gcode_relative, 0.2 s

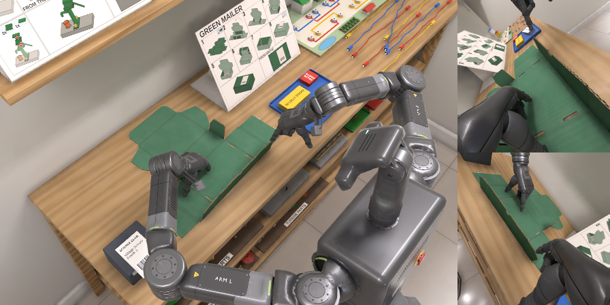R 405 -175 923, -11 -6 -99, 90 43 -13, 72, tips 15 -12 123, 15 105 124, 6 43 74, -10 40 66, -21 39 59. L 559 81 833, 1 -1 -100, -10 99 -2, 72, tips 15 14 122, 15 -103 125, 6 -44 73, -10 -40 65, -21 -39 59. Base. Camera -11 593 2018, 39 -45 -81, -74 -67 2

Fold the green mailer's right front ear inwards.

T1 G91 G1 X-5.0 Y-3.5 Z-31.9 A0.0 B0.0 C0.0 S72.0
T2 G91 G1 X-0.5 Y-0.3 Z0.4 A0.0 B0.0 C0.0 S57.4
